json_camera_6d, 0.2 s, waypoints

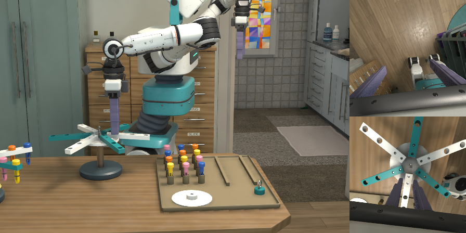R -191 40 1703, 0 97 25, -4 -25 97, 29. L 289 -272 2324, 0 97 25, -20 25 -95, 128. Base. Camera 620, 0 -97 -25
{"right": {"position": [-0.191, 0.040, 1.703], "rotation": [-0.999, 0.010, -0.035, -0.037, -0.248, 0.968], "gripper": 0.029}, "left": {"position": [0.289, -0.272, 2.324], "rotation": [0.980, 0.048, -0.191, -0.197, 0.249, -0.948], "gripper": 0.128}, "base": [0.000, 0.000, 0.000]}

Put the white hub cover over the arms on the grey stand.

{"right": {"position": [-0.180, 0.025, 1.688], "rotation": [-0.999, 0.011, -0.035, -0.037, -0.248, 0.968], "gripper": 0.029}, "left": {"position": [0.289, -0.272, 2.325], "rotation": [0.980, 0.048, -0.191, -0.197, 0.249, -0.948], "gripper": 0.128}, "base": [0.000, 0.000, 0.000]}
